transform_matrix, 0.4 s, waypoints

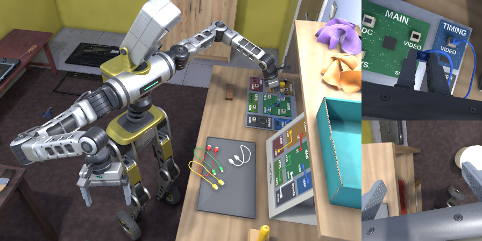R 397 -433 340, 27 -16 -95, -73 -68 -9, 110. L 407 592 136, 41 24 -88, 61 -79 7, 16. Base. Camera 897 -639 1167, -49 51 -70, 72 69 0
right matrix: 0.630 -0.729 0.267 0.397 -0.717 -0.678 -0.160 -0.433 0.297 -0.091 -0.950 0.340; gripper: 0.110
left matrix: 0.677 0.611 0.411 0.407 0.566 -0.789 0.240 0.592 0.470 0.070 -0.880 0.136; gripper: 0.016
base: 0.000 0.000 0.000

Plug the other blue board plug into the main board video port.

right matrix: 0.630 -0.730 0.267 0.397 -0.718 -0.678 -0.160 -0.433 0.297 -0.090 -0.950 0.340
left matrix: 0.641 0.537 0.548 0.434 0.413 -0.844 0.342 0.618 0.646 0.007 -0.763 0.085; gripper: 0.000
